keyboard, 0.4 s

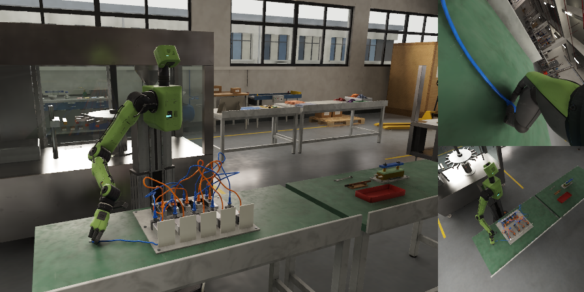R -525 778 1371, -35 93 -7, 12 -3 -99, 1, tips 18 34 107, 19 57 108, 7 44 66, -10 40 58. Base. Camera 1629, 0 24 97, 100 -1 0

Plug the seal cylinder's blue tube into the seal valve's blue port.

> z8 thumb 0 -4 0 index -1 6 0 middle 0 0 4 ring 0 0 5
